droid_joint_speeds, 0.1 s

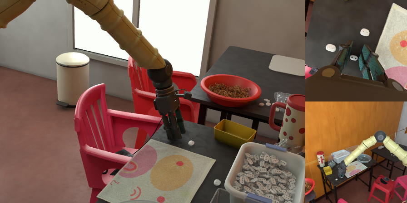R joints 131 8 4 88 -41 -34 -107, 896 -315 26, 25 -24 -94, -70 -72 0, 30. Torso joints 448. Camera 319 -1402 764, 36 82 -45, 93 -37 7

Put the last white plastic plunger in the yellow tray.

[0.02, 0.00, -0.01, 0.03, 0.00, 0.02, 0.01, 0.82, -0.001]
